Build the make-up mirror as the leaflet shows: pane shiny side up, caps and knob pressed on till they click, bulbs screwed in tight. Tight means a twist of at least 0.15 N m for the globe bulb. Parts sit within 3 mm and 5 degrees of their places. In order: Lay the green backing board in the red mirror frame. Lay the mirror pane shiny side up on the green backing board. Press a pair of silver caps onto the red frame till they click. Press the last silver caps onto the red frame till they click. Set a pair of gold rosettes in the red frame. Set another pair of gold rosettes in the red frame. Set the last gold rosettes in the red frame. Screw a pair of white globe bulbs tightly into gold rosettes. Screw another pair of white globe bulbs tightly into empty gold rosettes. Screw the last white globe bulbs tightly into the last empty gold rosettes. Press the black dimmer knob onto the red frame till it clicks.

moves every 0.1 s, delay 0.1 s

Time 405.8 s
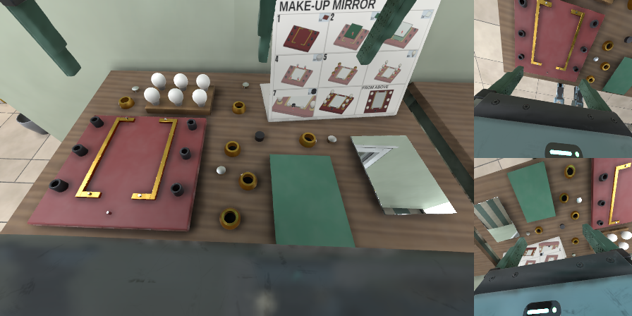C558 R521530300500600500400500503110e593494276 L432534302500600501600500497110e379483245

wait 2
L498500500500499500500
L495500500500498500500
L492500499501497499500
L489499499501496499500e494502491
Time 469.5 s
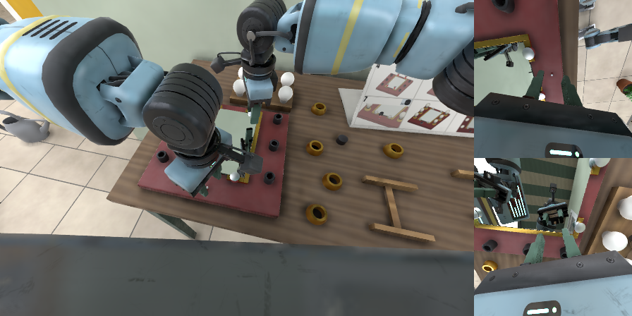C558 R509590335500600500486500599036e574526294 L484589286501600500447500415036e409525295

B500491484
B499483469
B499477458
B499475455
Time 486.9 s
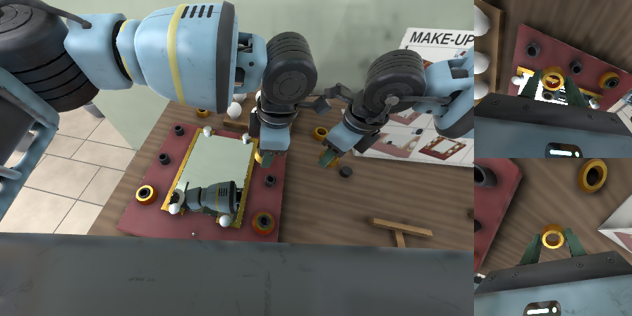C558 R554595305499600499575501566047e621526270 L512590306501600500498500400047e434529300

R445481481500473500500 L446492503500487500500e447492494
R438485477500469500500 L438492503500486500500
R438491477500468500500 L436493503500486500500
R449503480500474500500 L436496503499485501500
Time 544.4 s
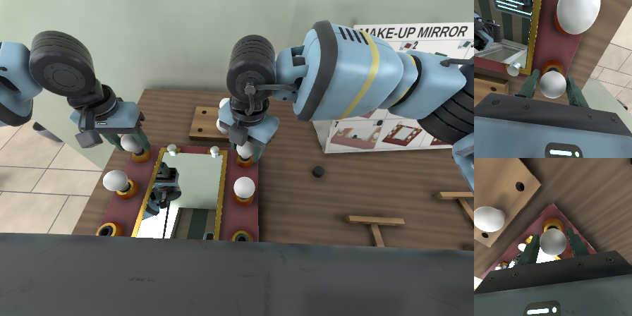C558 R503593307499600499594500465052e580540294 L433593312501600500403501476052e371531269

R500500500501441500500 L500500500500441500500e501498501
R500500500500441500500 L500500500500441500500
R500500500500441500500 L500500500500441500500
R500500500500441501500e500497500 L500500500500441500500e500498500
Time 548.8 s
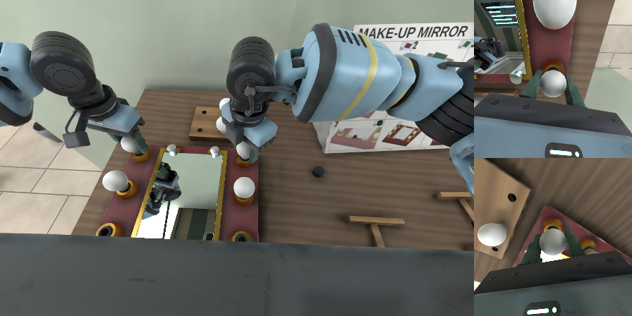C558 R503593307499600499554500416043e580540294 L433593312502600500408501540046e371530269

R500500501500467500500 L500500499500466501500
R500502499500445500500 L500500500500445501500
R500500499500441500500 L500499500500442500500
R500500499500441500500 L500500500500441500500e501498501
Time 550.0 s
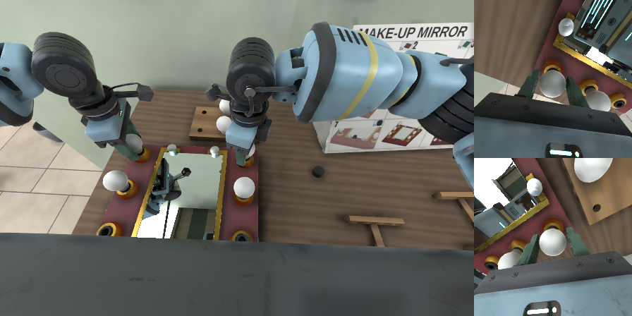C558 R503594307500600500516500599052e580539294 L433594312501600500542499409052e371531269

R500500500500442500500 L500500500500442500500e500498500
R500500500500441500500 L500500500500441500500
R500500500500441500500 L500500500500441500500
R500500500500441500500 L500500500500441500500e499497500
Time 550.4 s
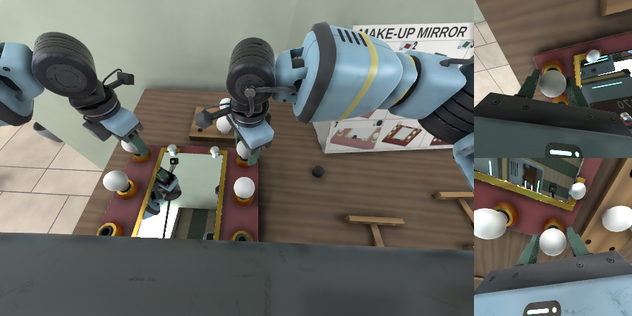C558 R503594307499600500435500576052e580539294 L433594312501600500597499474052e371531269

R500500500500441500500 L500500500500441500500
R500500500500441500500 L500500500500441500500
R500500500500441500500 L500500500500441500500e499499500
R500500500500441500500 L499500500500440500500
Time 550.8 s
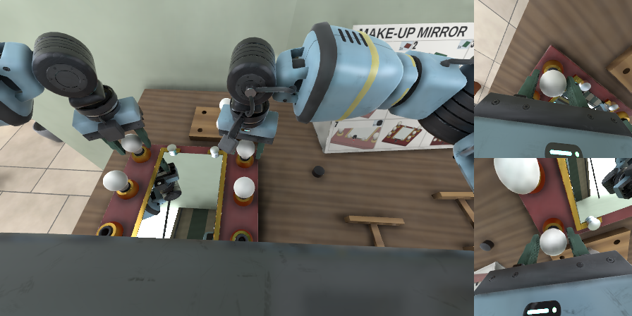C558 R503594307499600500400499498052e581539294 L433594312501600500581499558052e371530269

R500500500500441500500 L500500500500441500500
R500500500500440500500e500496500 L500500500500441500500e500498500
R500500500500445500500 L500500500500445500500
R500500500500466500500 L500500500500465500500
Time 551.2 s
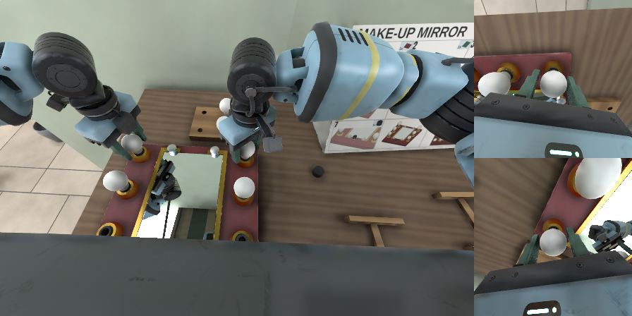C558 R503594307499600499436499423052e581539294 L433594312501600500510500600052e371529269

R500500500500487500500 L500501500500487500500
hold
hold
R500500500500523499488 L500500500500522500488
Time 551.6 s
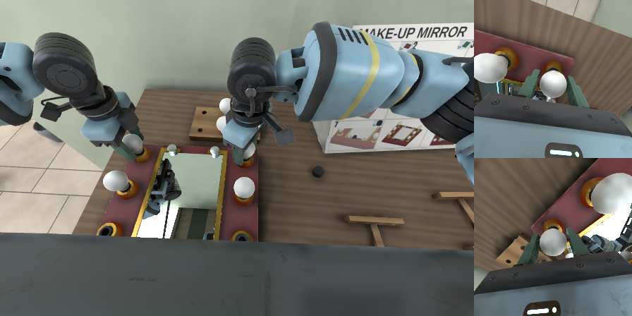C558 R503594307499600499445499416052e581539294 L433594312501600500498500600052e371530269

R500500500500546499500 L500500500500544500500e499499500
R500501500500555500500 L500500500500552500500
R500500501500555500500 L500500499500552500500
R500500501500556500500 L500500499500553500500e499500500
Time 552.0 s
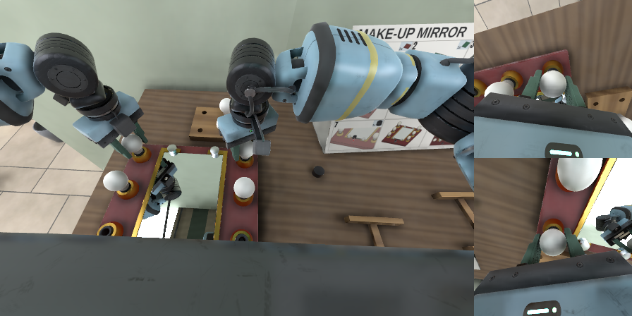C558 R503594307500600499403499475044e580539294 L433594312501600500563499578044e371530269

R500501501500556500496 L500500499500553500500
R500501501500556500500e501498500 L500500499500553500500
R500501501500555500500 L500500499500552500500
R500501501500555500500 L500500499500552500500e500499500
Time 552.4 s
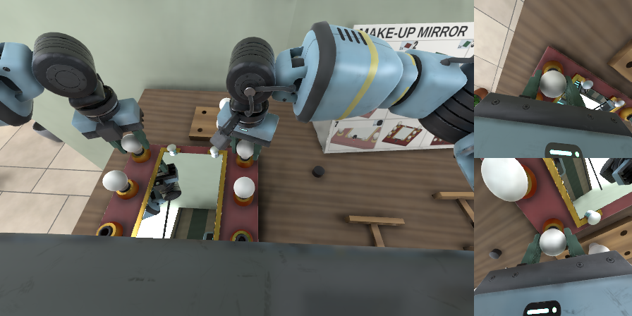C558 R503594307499600499416500554043e580539294 L433594312501600500599499511044e371530269

R500501501500556500500 L500500499499553500500
R501501501500555500500 L500500499499552500500
R501501501500555500500 L500500499500552500500e500500500
R501501501500555500500 L500500499500553500500
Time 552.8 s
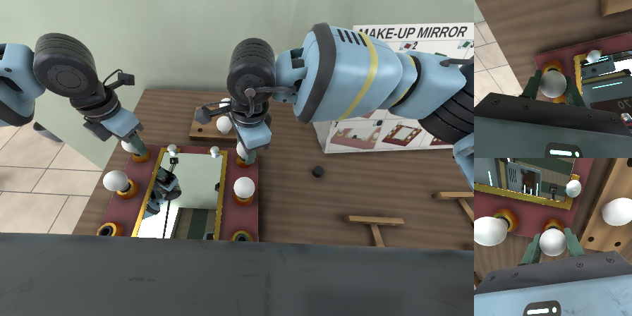C558 R503594307499600499483501599043e581540294 L433594312501600500578499437044e371531269

R501501501500555500500 L500500499500553500500
R501501500500556500500 L500500499500552500500e500499500
R501501500500555500500 L500500499500552501500
R501501500499556500500e500498500 L500500499500553501500
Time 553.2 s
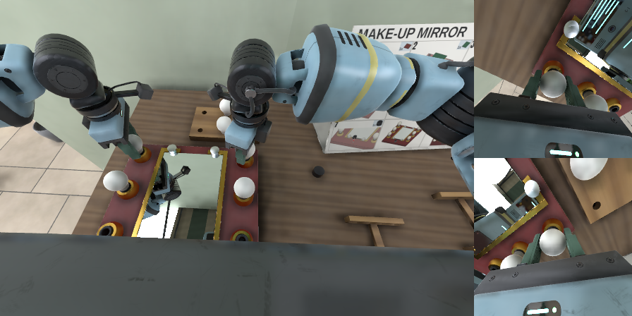C558 R503594307499600500561501579043e581540294 L433594312501600500511500401044e371531269

R501501500499555500500 L500500499500552500500
R500501500499556500500 L500500499500553500500
R500501500499556500500 L500500499500553500500e500499500
R500501500500555500500 L500500499500552500500
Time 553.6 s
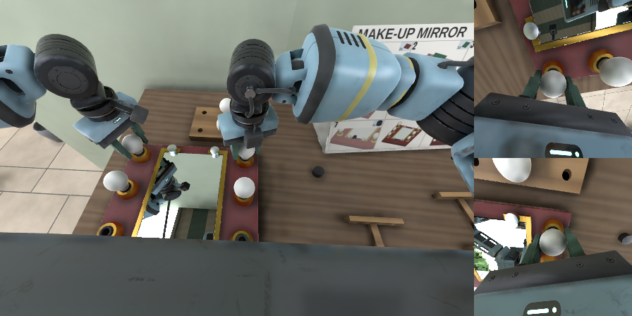C558 R503594307499600499600501510043e580540294 L433594312501600500438501422044e371531269

R500501500500556500500 L500500499500553500500
R500501500500556500500 L500500499500553500500e500500500
R500501500500555500500e500499500 L500500499500553500500
R500501500500555500500 L500500499500553500500
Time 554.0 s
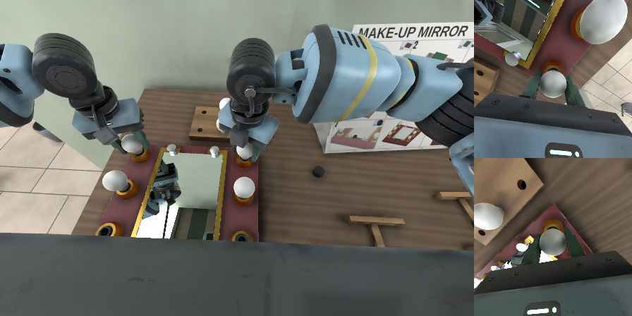C558 R503594307499600500575500434043e580541294 L433594312501600500401501488044e371531269

R500501500500552500500 L500500499500549500500
R500501500500533500500 L500500499500530500500
R500501500500513500500 L500500499500511500500
hold
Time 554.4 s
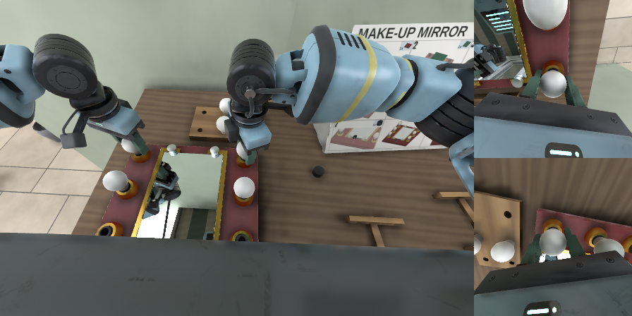C558 R503594307499600500535500406044e580541294 L433594312501600500406501534044e370532269

hold
R500501500500501500513 L500500499500501500513
hold
hold
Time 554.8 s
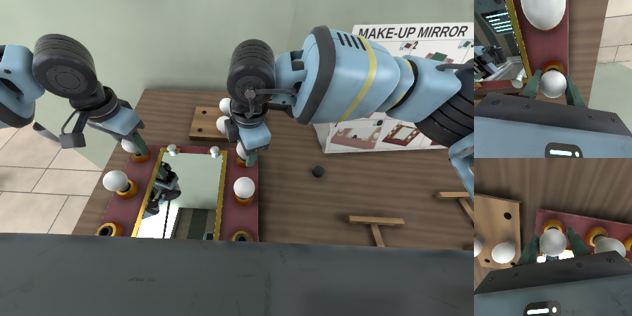C558 R503594307499600500534500406057e580541294 L433594312502600500406501535057e370532269

hold
R500498500 L500499500
R500491500 L500491500
R500482500 L500482500
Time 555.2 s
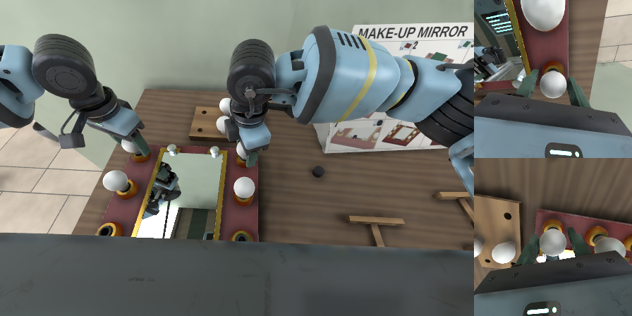C558 R503593307499600500534500406057e580540294 L433593312501600500406501535057e370531268

R500473500e501494500 L500474500e501487499
R503468500e503481499 L502469502500497501507
R519471499 L514469511500481501500
R536476499 L528472520500464500500
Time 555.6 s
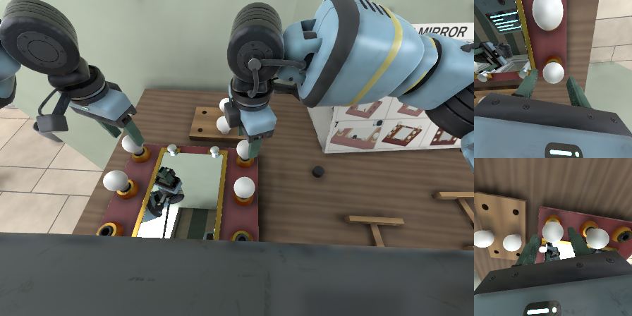C558 R507581307499600500534500406057e583534293 L436581314501600501403501524064e373526271

R538486499499500500500 L538481526499453500500
R527493499 L541488529500448500500e538487531
R513497500 L541494530500446500500e541487529
R503499500 L541496530500446500500e544489527
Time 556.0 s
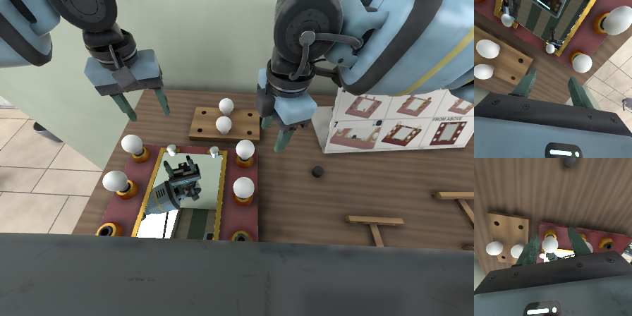C558 R518576307499600499534500406057e594532289 L452574326501600500413501452064e389520284

L541498530500446500500e545491524
L541501529501445500500e545494521
L542502529501445500500e547498519
L542505529500446500500e550502517
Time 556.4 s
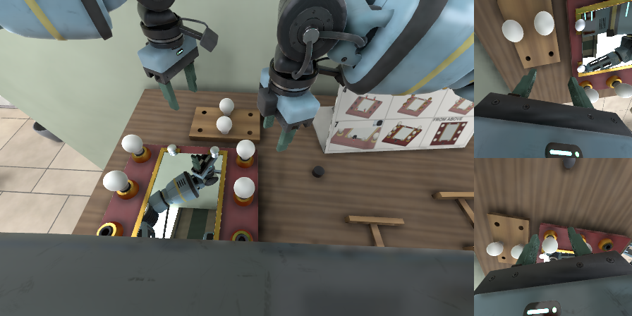C558 R518577307499600499534500406057e594532289 L470574339501600500475500403064e409517293

L542508530500446500500e554502514
L541511529501447500500
L534516524501455500500
L525520518501466500500
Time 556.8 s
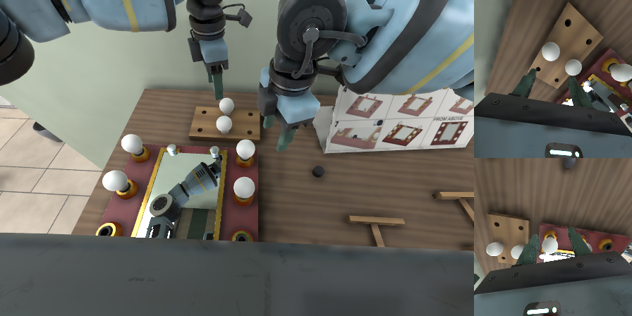C558 R518576307499600499534499406057e593532289 L486578351501600499547499412064e431520298

L513520511501482500500
L503515504
L499508500
L499503500500500499500
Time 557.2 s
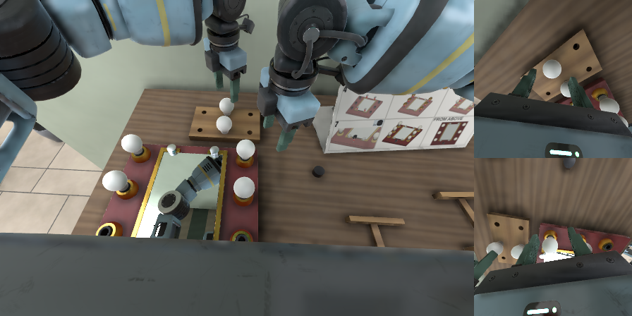C558 R518576307499600499534500406057e594532289 L490585354501600500561499421064e436524299

hold
L500500500500500500500
hold
hold
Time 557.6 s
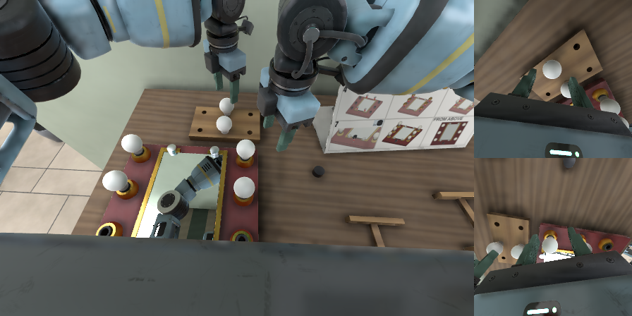C558 R518576307499600499534500406057e594532289 L490585354501600500561499421064e436524299

hold
Re500504501 L499510501
L499520501500500500493
L499529501
L500527501
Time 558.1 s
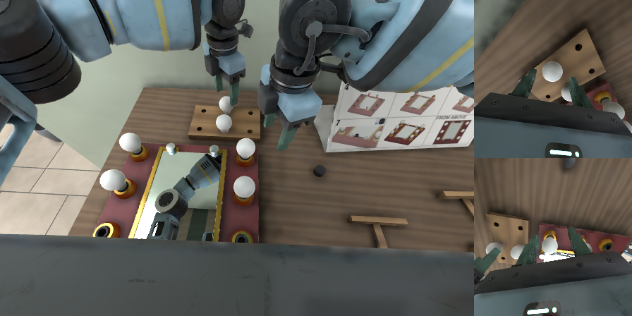C558 R518574306499600499534500406057e593531289 L489588354501600500561499421057e436527299

L500525499
L500516500
L500508500
hold
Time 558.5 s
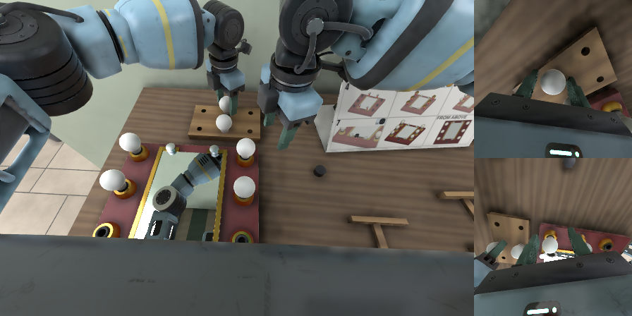C558 R518574306499600499534500406057e593531289 L489598354501600500561499421057e436531300

hold
L500500500500500500460
L500500500500500500460
L500500500500500500460
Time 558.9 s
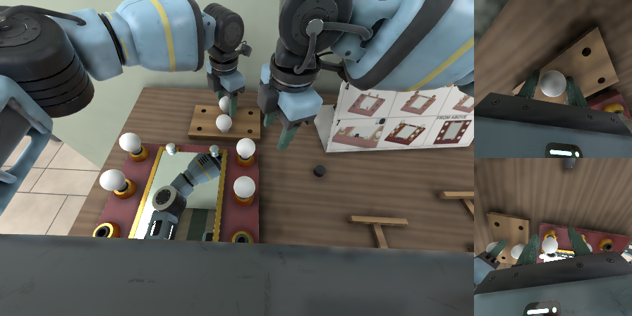C558 R518574306499600499534500406057e593531289 L489598354501600500561499421044e436531300

L500500500500500500490
L500500500500500500490
L500500500500500500490
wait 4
L500493500
L500486500
L500479500e501485499
